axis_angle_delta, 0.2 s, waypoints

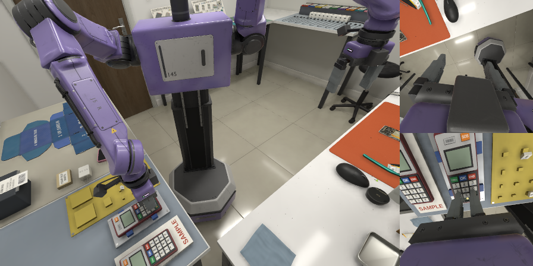R 515 -167 42, 0 0 -100, -87 -49 0, 20. L 349 472 257, 0 0 -100, 0 -100 0, 94. Base. Camera 807 -6 559, -74 3 -67, 11 99 -7

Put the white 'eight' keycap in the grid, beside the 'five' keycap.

right position: -0.8 -0.4 0.5
left position: 0.0 0.0 0.0
base: 0.0 0.0 0.0
